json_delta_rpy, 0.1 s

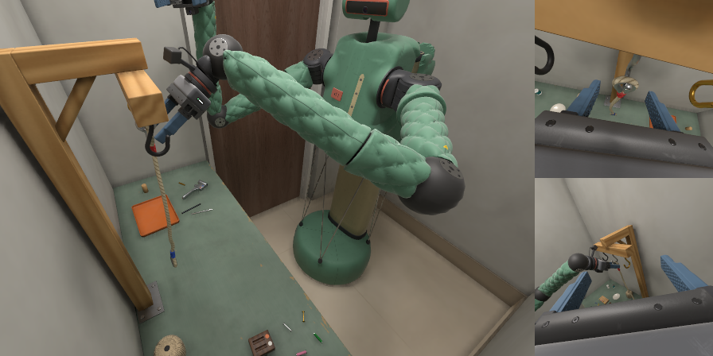R 722 -246 779, 73 68 -7, 68 -73 -5, 110. L 941 117 574, 81 -6 -59, -8 -100 0, 72. Camera 1039 656 823, -46 -64 -61, -81 59 0

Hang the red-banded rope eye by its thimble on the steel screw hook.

{"left": {"position": {"x": -15.9, "y": 1.7, "z": 2.4}}}
